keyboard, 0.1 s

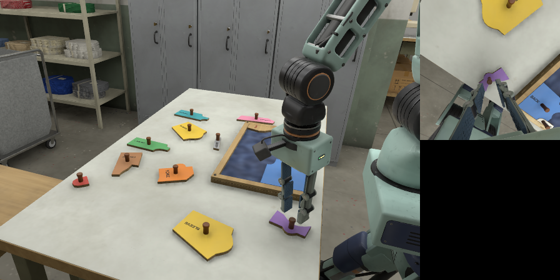R 188 421 530, 10 99 7, -58 0 82, 32. Base. Camera 1335, 1 45 89, 100 -2 0

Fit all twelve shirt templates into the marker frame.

> f3
